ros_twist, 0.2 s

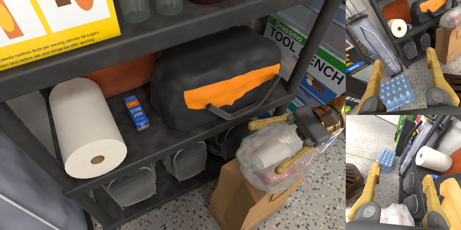R 234 -492 220, 76 57 -31, 63 -77 13, 100. L 375 114 164, 43 -88 -18, -90 -42 -9, 100. Camera 320 -163 696, 24 -58 -78, -94 -33 -4

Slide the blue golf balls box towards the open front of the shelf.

right_twist: {linear: {x: 0.002, y: -0.003, z: -0.077}, angular: {x: 0.00, y: 0.00, z: 0.00}}
right_gripper: {position: 0.100}
left_twist: {linear: {x: -0.002, y: -0.002, z: -0.076}, angular: {x: 0.00, y: 0.00, z: 0.00}}
left_gripper: {position: 0.100}
